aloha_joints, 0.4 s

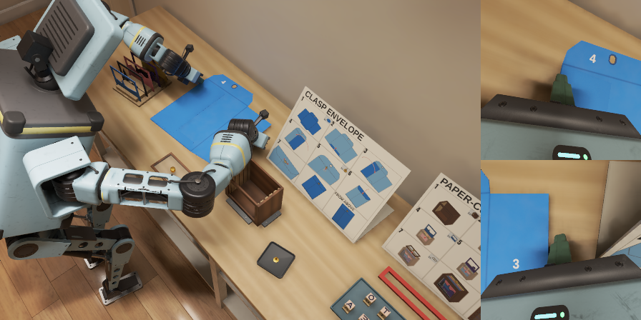R joints 113 43 -96 82 -106 48 20, 686 -240 16, 50 21 -84, 43 -90 3, 0. L joints 123 26 -111 90 -125 64 95, 659 151 18, 57 10 -81, 27 -96 7, 0. Torso joints 356. Base. Camera 116 -1035 1234, 31 50 -81, 85 -53 -1
[2.151, 0.456, -1.938, 1.571, -2.189, 1.122, 1.663, 0.00, 1.981, 0.746, -1.671, 1.437, -1.858, 0.835, 0.351, 0.00, 0.356, 0.000, 0.000, 0.000]

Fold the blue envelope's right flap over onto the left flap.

[2.135, 0.449, -1.946, 1.547, -2.180, 1.110, 1.652, 0.00, 1.982, 0.728, -1.673, 1.452, -1.881, 0.848, 0.391, 0.00, 0.355, 0.000, 0.000, 0.000]
